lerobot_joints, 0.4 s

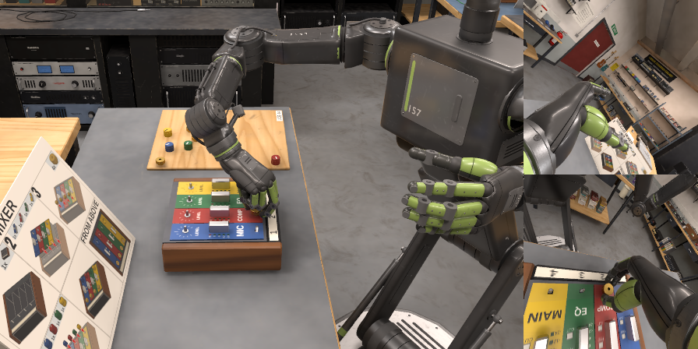R joints 84 44 -93 89 123 -75 -81, 434 -147 94, -1 0 -100, -49 87 1, 23, tips 15 28 124, 24 66 125, 6 66 125, -9 40 66, -22 39 60. L joints 22 28 19 138 43 -61 92, 470 255 419, 63 -77 9, -76 -64 -13, 96, tips 15 12 123, 21 -106 124, 4 -106 125, -13 -107 122, -28 -104 102. Torso joints 456. Base. Camera 951 600 782, -48 -68 -55, -82 57 2
{"right_j1.pos": 84.0, "right_j2.pos": 43.8, "right_j3.pos": -93.0, "right_j4.pos": 89.1, "right_j5.pos": 122.9, "right_j6.pos": -74.8, "right_j7.pos": -81.0, "right_grip.pos": 24, "right_thumb_x.pos": 15.4, "right_thumb_y.pos": 27.9, "right_thumb_z.pos": 124.4, "right_index_x.pos": 23.7, "right_index_y.pos": 66.3, "right_index_z.pos": 124.8, "right_middle_x.pos": 6.0, "right_middle_y.pos": 65.9, "right_middle_z.pos": 125.0, "right_ring_x.pos": -9.5, "right_ring_y.pos": 39.7, "right_ring_z.pos": 66.4, "right_little_x.pos": -21.7, "right_little_y.pos": 39.1, "right_little_z.pos": 59.6, "left_j1.pos": 21.5, "left_j2.pos": 27.5, "left_j3.pos": 19.2, "left_j4.pos": 137.8, "left_j5.pos": 43.0, "left_j6.pos": -61.5, "left_j7.pos": 91.6, "left_grip.pos": 100, "left_thumb_x.pos": 15.0, "left_thumb_y.pos": 12.0, "left_thumb_z.pos": 123.1, "left_index_x.pos": 21.1, "left_index_y.pos": -105.6, "left_index_z.pos": 124.2, "left_middle_x.pos": 4.0, "left_middle_y.pos": -106.2, "left_middle_z.pos": 125.3, "left_ring_x.pos": -12.6, "left_ring_y.pos": -106.9, "left_ring_z.pos": 121.5, "left_little_x.pos": -28.2, "left_little_y.pos": -104.4, "left_little_z.pos": 102.2, "t1.pos": 456.3, "forward.pos": 0.0, "left.pos": 0.0, "turn_left.pos": 0.0}

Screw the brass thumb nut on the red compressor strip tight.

{"right_j1.pos": 84.3, "right_j2.pos": 38.9, "right_j3.pos": -93.5, "right_j4.pos": 83.6, "right_j5.pos": 124.0, "right_j6.pos": -83.8, "right_j7.pos": -93.3, "right_grip.pos": 20, "right_thumb_x.pos": 15.4, "right_thumb_y.pos": 26.9, "right_thumb_z.pos": 124.4, "right_index_x.pos": 23.7, "right_index_y.pos": 61.4, "right_index_z.pos": 124.8, "right_middle_x.pos": 6.0, "right_middle_y.pos": 61.5, "right_middle_z.pos": 125.1, "right_ring_x.pos": -9.5, "right_ring_y.pos": 39.7, "right_ring_z.pos": 66.5, "right_little_x.pos": -21.6, "right_little_y.pos": 39.1, "right_little_z.pos": 59.7, "left_j1.pos": 21.1, "left_j2.pos": 27.4, "left_j3.pos": 19.3, "left_j4.pos": 138.1, "left_j5.pos": 43.0, "left_j6.pos": -61.3, "left_j7.pos": 91.4, "left_grip.pos": 100, "left_thumb_x.pos": 15.0, "left_thumb_y.pos": 11.9, "left_thumb_z.pos": 123.1, "left_index_x.pos": 21.1, "left_index_y.pos": -105.6, "left_index_z.pos": 124.2, "left_middle_x.pos": 4.0, "left_middle_y.pos": -106.2, "left_middle_z.pos": 125.3, "left_ring_x.pos": -12.6, "left_ring_y.pos": -106.9, "left_ring_z.pos": 121.5, "left_little_x.pos": -28.2, "left_little_y.pos": -104.4, "left_little_z.pos": 102.2, "t1.pos": 458.2, "forward.pos": 0.0, "left.pos": 0.2, "turn_left.pos": 0.0}
